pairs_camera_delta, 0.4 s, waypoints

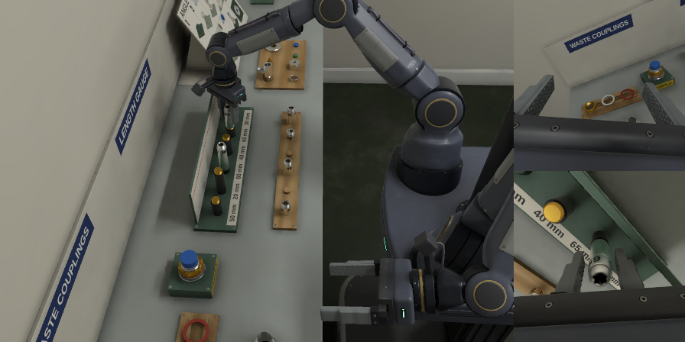R -79 -158 1440, 6 67 74, -72 -49 49, 37. L 121 189 800, -96 6 29, 24 -37 89, 110. Base. Camera 1047, -5 -67 -74

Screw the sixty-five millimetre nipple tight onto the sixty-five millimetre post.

R: position x=+0 y=+0 z=-1 rotation rx=-2.8 ry=-35.3 rz=-39.3 | L: position x=+0 y=+0 z=+0 rotation rx=+0.0 ry=+0.0 rz=+0.0 | base forward=+0 left=+0 turn_left=+0.0
